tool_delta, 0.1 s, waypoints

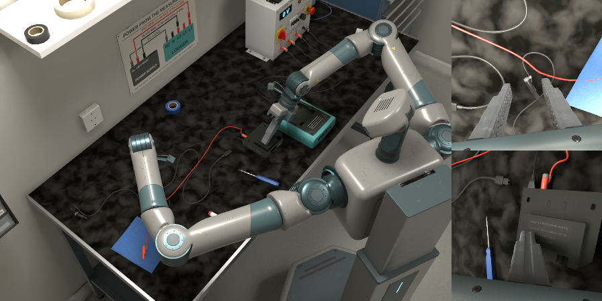R 111 1441 1229, -44 86 -28, 57 50 65, 0. L -293 1437 1002, 1 100 3, 0 3 -100, 49. Base. Camera 1501, -2 77 63, 100 3 0

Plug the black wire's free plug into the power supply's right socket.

R500504509500500499500 L490508512496500514500 B500500500
